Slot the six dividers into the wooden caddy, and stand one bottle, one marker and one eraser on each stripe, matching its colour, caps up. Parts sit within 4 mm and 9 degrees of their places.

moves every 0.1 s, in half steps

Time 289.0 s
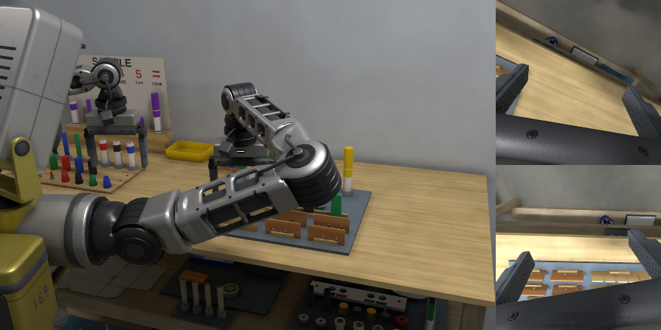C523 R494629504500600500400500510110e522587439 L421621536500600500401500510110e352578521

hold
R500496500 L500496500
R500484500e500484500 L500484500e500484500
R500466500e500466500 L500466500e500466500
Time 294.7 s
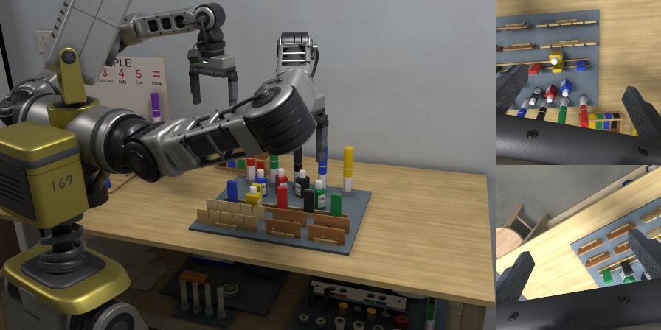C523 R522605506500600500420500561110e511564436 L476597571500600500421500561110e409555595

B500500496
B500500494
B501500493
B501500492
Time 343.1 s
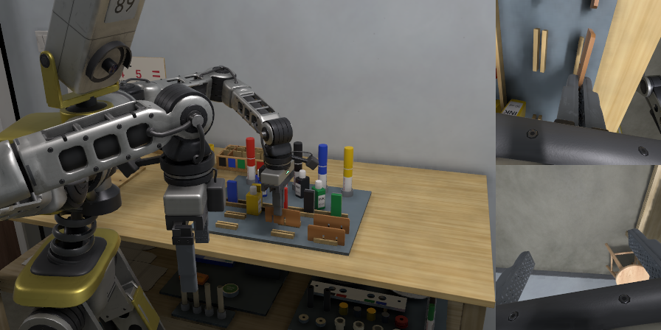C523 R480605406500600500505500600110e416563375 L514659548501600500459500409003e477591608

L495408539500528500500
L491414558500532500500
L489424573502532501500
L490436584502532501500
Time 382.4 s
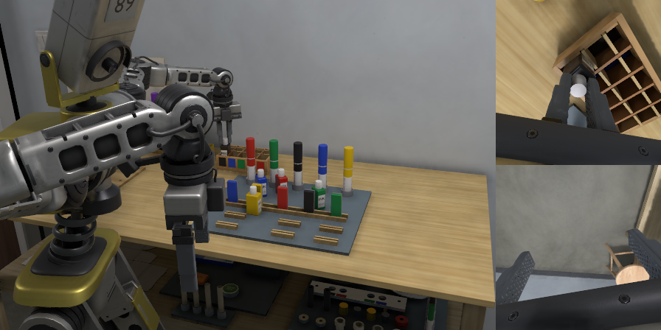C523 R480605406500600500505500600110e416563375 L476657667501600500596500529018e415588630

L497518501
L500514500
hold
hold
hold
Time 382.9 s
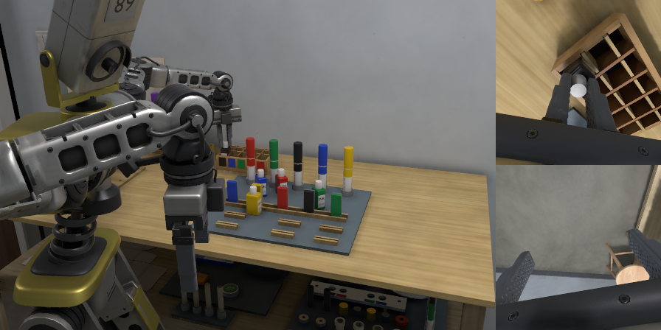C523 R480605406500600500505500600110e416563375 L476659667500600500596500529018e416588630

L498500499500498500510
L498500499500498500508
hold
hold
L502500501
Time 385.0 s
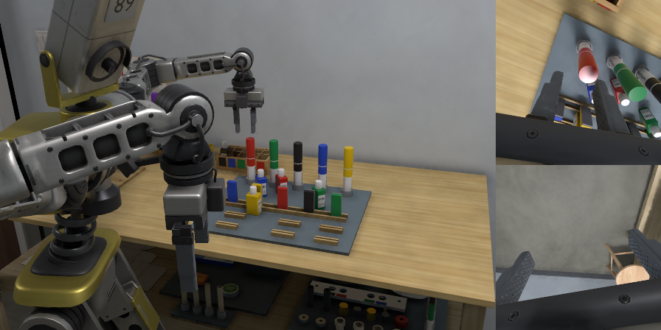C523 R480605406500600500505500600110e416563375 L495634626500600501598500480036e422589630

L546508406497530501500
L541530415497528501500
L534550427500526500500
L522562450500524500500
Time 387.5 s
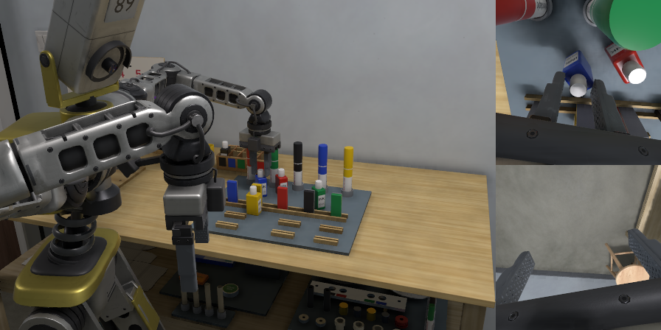C523 R480605406500600500505500600110e416563375 L504660607500600501588500452019e437592629

hold
hold
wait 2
L500488500500502500500
L494476503500504500500
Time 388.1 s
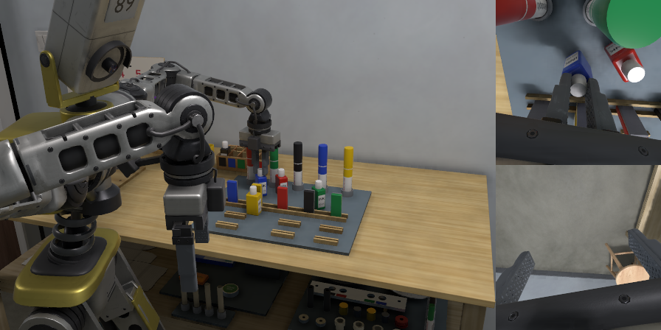C523 R480605406500600500505500600110e416563375 L504659607500600501587500451018e437592629

L475462515500510500500
L453456533500516500500
L438458549500522500500
L432464560500524500500e416488501
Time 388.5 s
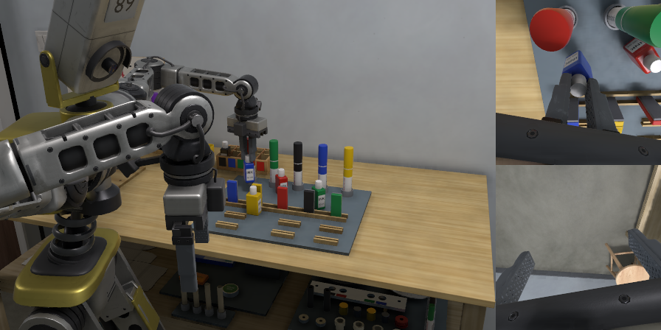C523 R480605406500600500505500600110e416563375 L494650615500600501580500440018e426589630

L435470571500526500500e418496498
L441474579500526500500
L454476586499526502500
L464478592499528502500
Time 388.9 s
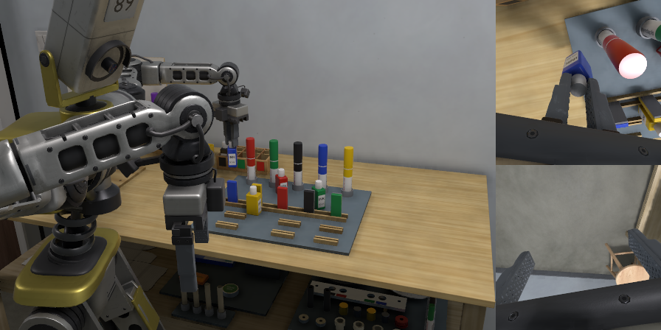C523 R480605406500600500505500600110e416563375 L482644632500600500567500426018e411587629

L478478596500528500500
L489482598503526499500
L502488599503526499500
L511496595502524501500
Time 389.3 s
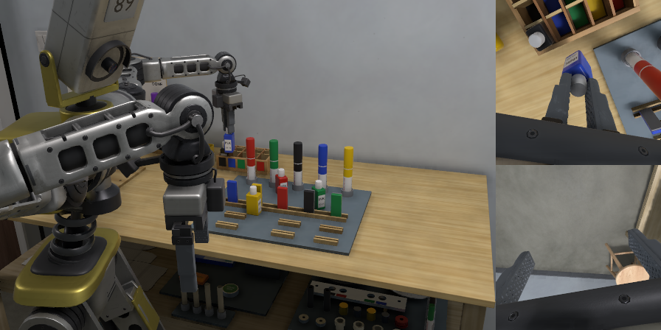C523 R480605406500600500505500600110e416563375 L480641651500600500554500416018e411587629

L516508579502520501500
L516520559503516499500
L512522535501512498500
L508520514500508500500
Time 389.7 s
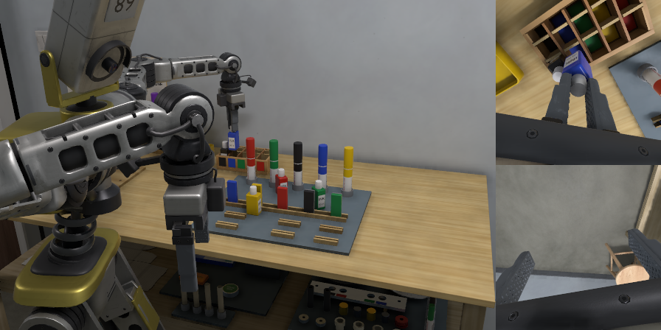C523 R480605406500600500505500600110e416563375 L483645664501600500542500409018e419587630

L502512504
hold
hold
L500504500
L500508500
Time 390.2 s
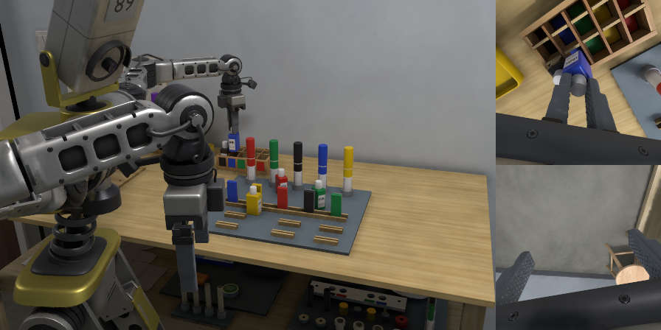C523 R480605406500600500505500600110e416563375 L483646664500600500542500409018e420588630

L500510500
L501510498
L501510498
L500512500
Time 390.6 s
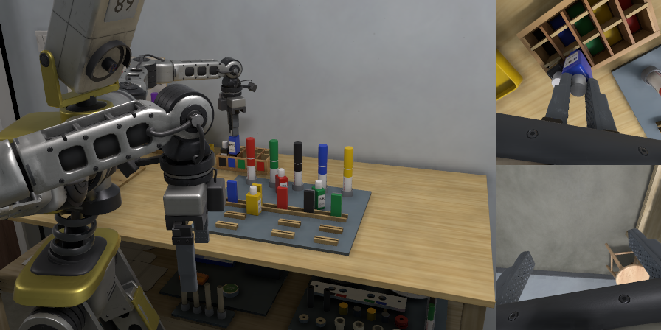C523 R480605406500600500505500600110e416563375 L483648664500600500542500409018e420588630

L500518500
L500522500
L500526500
L500530500
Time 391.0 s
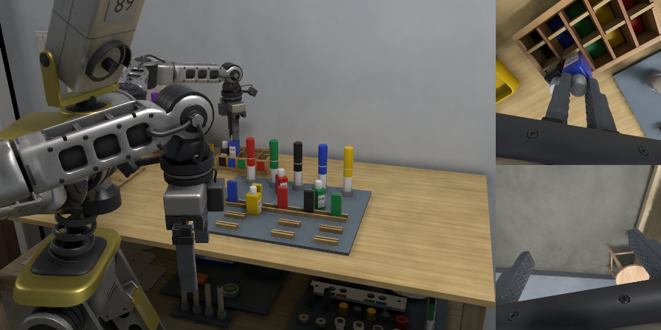C523 R480605406500600500505500600110e416563375 L483653664500600500542500409018e421588630

L500530500
L500524500
L500518500
L500512500
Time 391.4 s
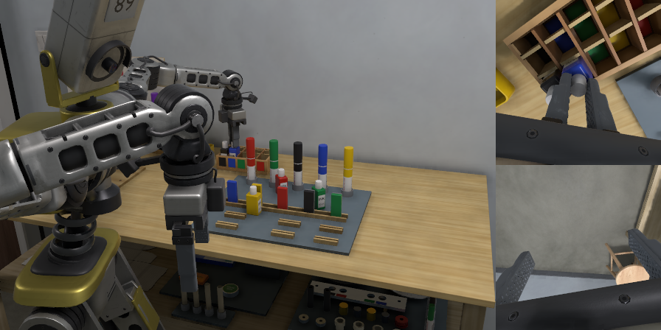C523 R480605406500600500505500600110e416563375 L483658664500600500542500409018e422588630

hold
hold
hold
L500500500500500500510
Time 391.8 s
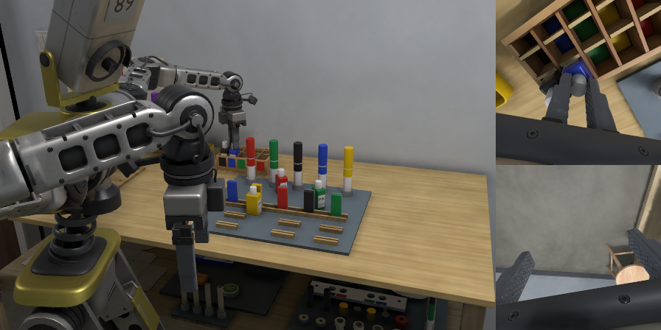C523 R480605406500600500505500600110e416563375 L483659664500600500541500409018e422588630

L500500500500500500508
hold
hold
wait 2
L500488500e495504501
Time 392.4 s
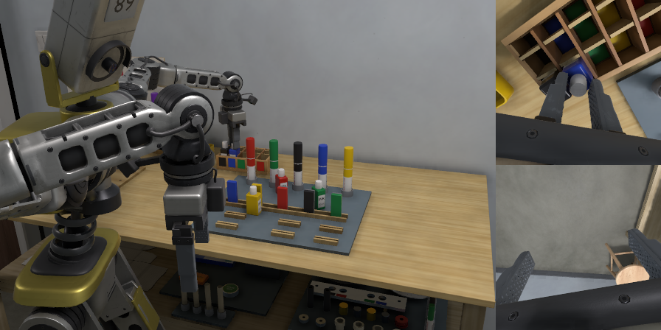C523 R480605406500600500505500600110e416563375 L483659664500600500541500409026e422588630

L500472500e490506501
L502450497500496500500
L509434489500492500505
L521424473500490500500
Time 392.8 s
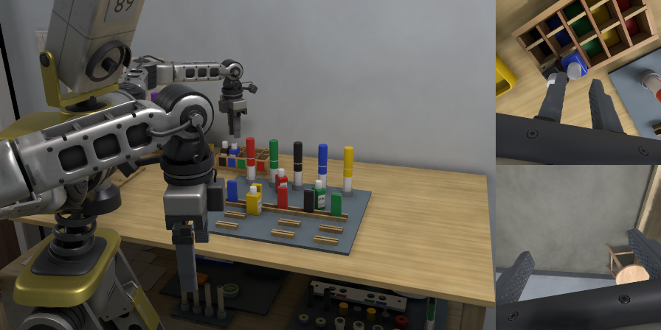C523 R480605406500600500505500600110e416563375 L485647663500600500545500411031e420589630

L534422455500490500509
L548436438500488500500
L555454426500488500500
L562470418499488502500
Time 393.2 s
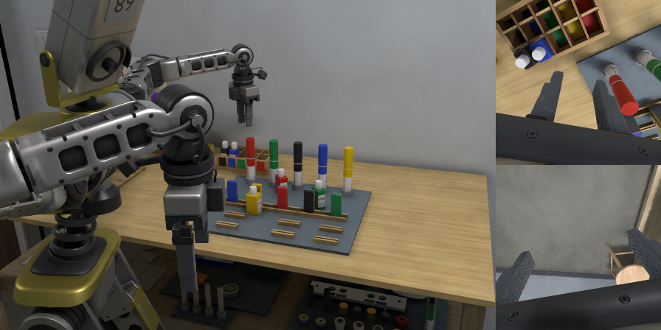C523 R480605406500600500505500600110e416563375 L495635649501600501553500415036e424588630

L563480417499488502500
L563490417500488500500
L563494417500488500500
L564500415500488500500
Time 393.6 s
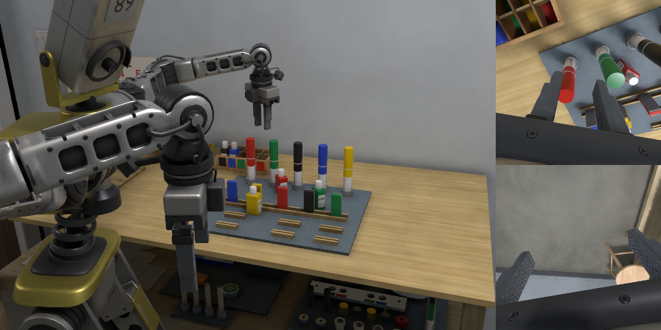C523 R480605406500600500505500600110e416563375 L509633631500600501560501420036e436589629

L564504415500488500500
L564506415498488499500
L563506417498488499500e568500480
L563510417500486500500e570498476
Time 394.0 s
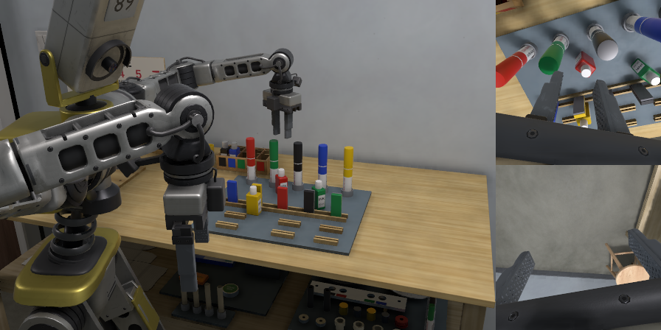C523 R480605406500600500505500600110e416563375 L522634612500600500567500426036e450590626

L563512417500486500500
L563516417500488500500
L562522418500488500500
L559534421500488500500
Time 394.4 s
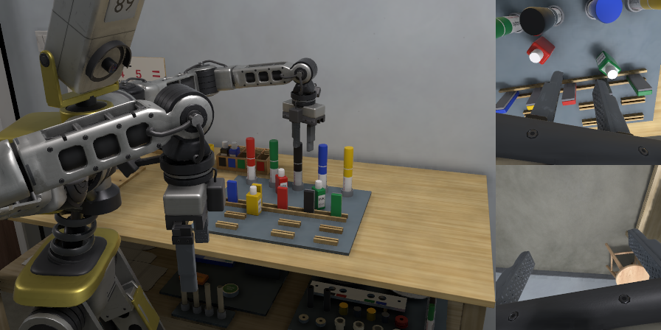C523 R480605406500600500505500600110e416563375 L536638595500600501574501433036e466591617

L554542428498490499500
L541550447499490497500
L527552467501492498500
L513540482500494500500
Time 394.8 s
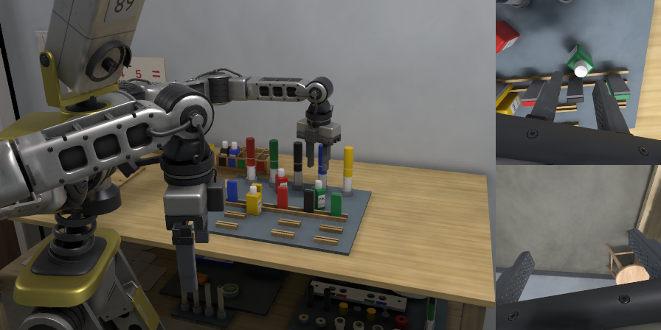C523 R480605406500600500505500600110e416563375 L543647585500600501578500437036e476595610

L504526493
L501512498
hold
hold
L500508500
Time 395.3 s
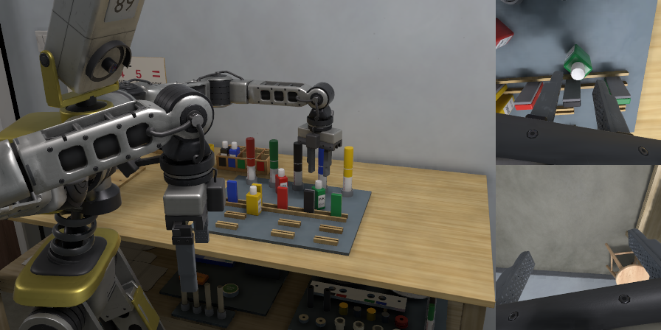C523 R480605406500600500505500600110e416563375 L544651584500600500579500439036e476597609

L501516503
L501524503
L500526500
L498528499
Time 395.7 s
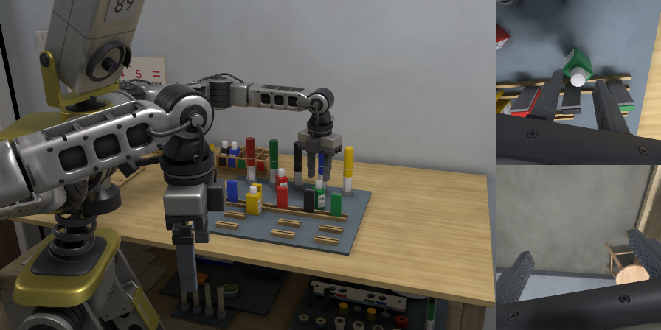C523 R480605406500600500505500600110e416563375 L544655584500600500579500438036e476598608

L500526500
L500520500
L500514500
L500508500
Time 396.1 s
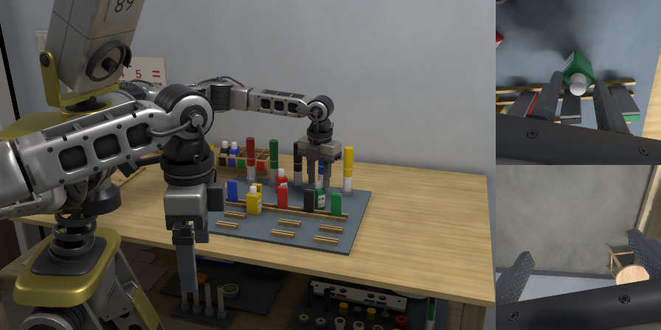C523 R480605406500600500505500600110e416563375 L544660584500600500579500439036e476600608

L500504500
hold
L500500500500500500474
hold
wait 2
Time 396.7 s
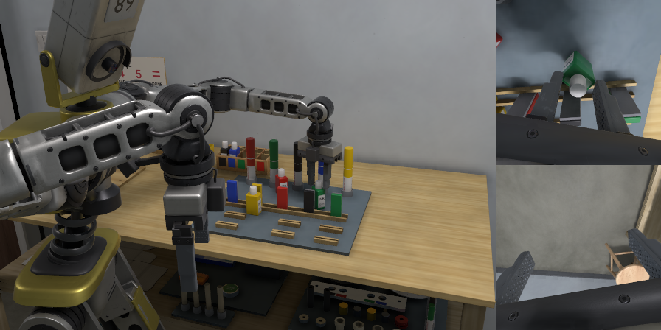C523 R480605406500600500505500600110e416563375 L544660584500600500579500438036e476600608

hold
hold
hold
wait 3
L500488500
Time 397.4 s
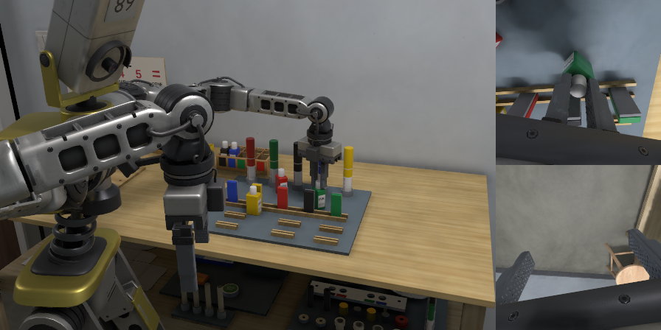C523 R480605406500600500505500600110e416563375 L544660584500600500579500438018e476600608

L500470500500502500500
L499444502500508500500
L496422507500512500500
L493406512498514499500
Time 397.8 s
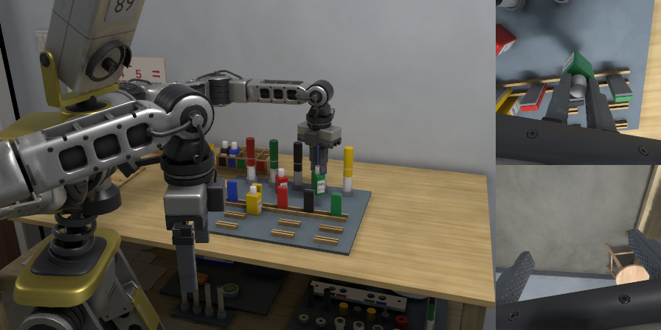C523 R480605406500600500505500600110e416563375 L544647585500600500575500434018e476596609

L486400520500516500500
L477402531500518500500
L471410541500518500500
L463422555500518500500
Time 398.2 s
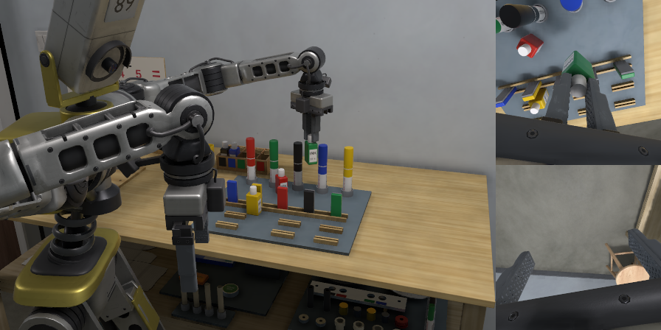C523 R480605406500600500505500600110e416563375 L538627592501600500565500424018e472589613

L457434565500518500500
L449452574499518502500
L445468581499518502500
L443482585502516501500
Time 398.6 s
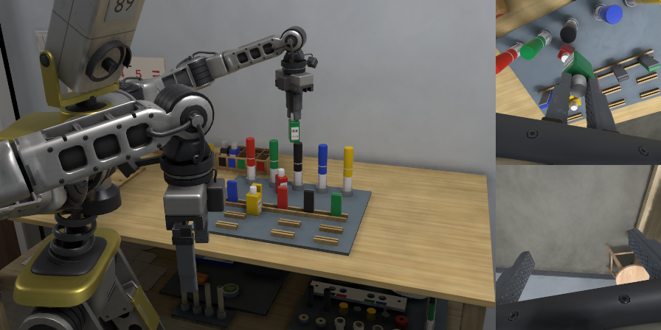C523 R480605406500600500505500600110e416563375 L527617609500600500555499416018e462586620

L440492585502516501500
L440502585500518500500
L442510586500518500500
L442516586500516500500
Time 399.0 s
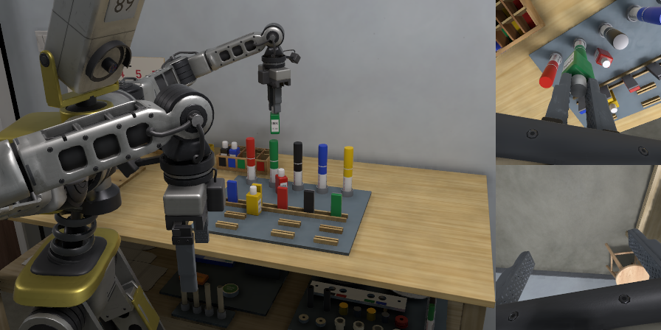C523 R480605406500600500505500600110e416563375 L514618627500600500543500410018e448587626

L442520586500516500500
L443526585500518500500
L444530583500518500500
L443538580502518501500
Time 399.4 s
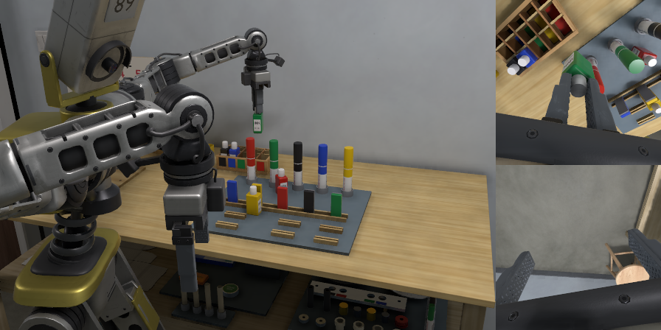C523 R480605406500600500505500600110e416563375 L502624646500600499532499405018e436588629

L448546576503518499500
L455558569501518498500
L461568558500516500500
L471568541500514500500
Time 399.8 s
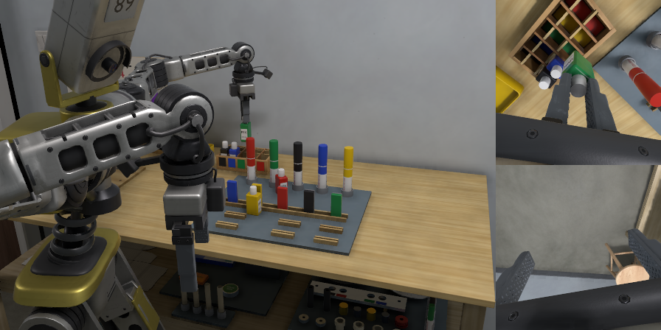C523 R480605406500600500505500600110e416563375 L493637659500600500519500402018e427589630

L484560523500512500500
L492544509500508500500
L498528503
L500512500500502500500
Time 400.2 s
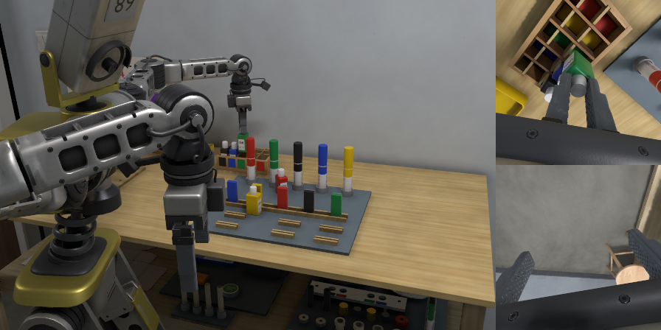C523 R480605406500600500505500600110e416563375 L491646662500600500515500401018e426589630

hold
hold
hold
L501504498
L501508498
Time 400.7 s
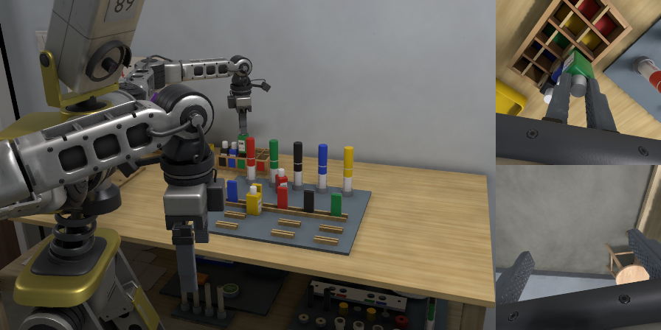C523 R480605406500600500505500600110e416563375 L491646661500600500514500401018e426589630

L501510498
L501510498
L500510500
L500512500
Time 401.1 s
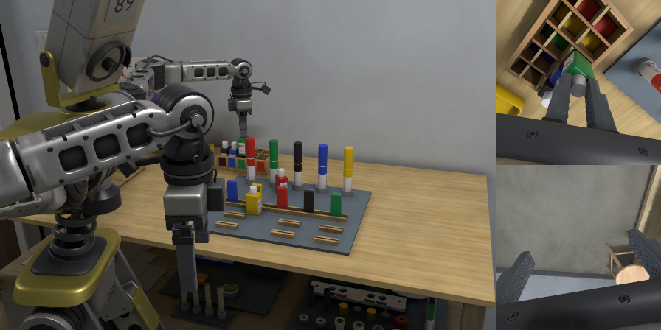C523 R480605406500600500505500600110e416563375 L491649661500600500514499401018e426589630

L500518500
L500522500
L500526500
L500530500
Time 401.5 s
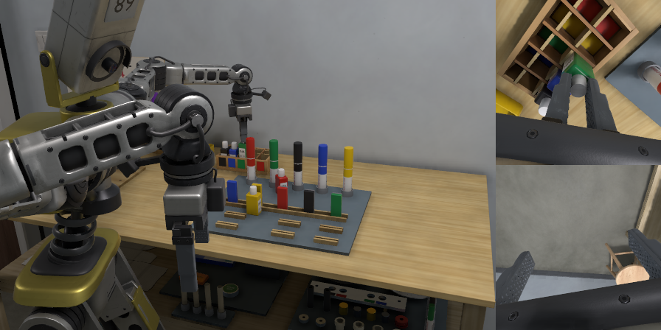C523 R480605406500600500505500600110e416563375 L491654661500600499514499401018e427589630

L497530501
L499524502
L500518500
L500512500
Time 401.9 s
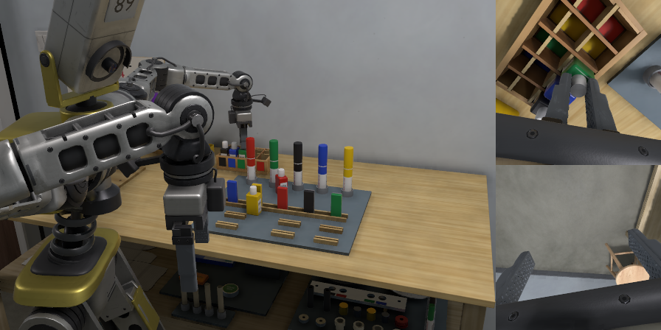C523 R480605406500600500505500600110e416563375 L491659661500600499514499401018e428589630

hold
L500500500
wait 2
L500500500502500501510
L500500500502500501508
